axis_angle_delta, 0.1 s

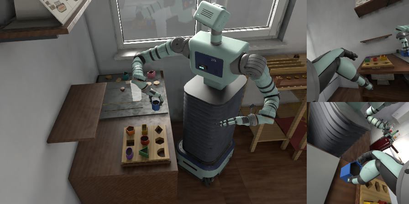R 380 -196 121, -1 0 -100, -42 91 0, 42, tips 13 11 105, 20 65 105, 6 65 105. L 309 248 163, 27 -74 -62, -84 14 -53, 81, tips 13 10 103, 18 -89 104, 3 -90 105. Base. Camera 1148 553 1005, -55 -55 -63, -67 74 -6

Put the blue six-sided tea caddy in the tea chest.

right position: 4.3 4.5 0.7; rotation: 0.00 -0.06 -1.00 10.5; gripper: 2.7; thumb: 0.1 2.6 -0.6; index: -0.1 -1.3 -0.2; middle: -0.1 -1.3 -0.3
left position: 0.0 0.0 0.0; rotation: -0.83 -0.53 -0.20 0.1
base: 0.0 0.0 0.0
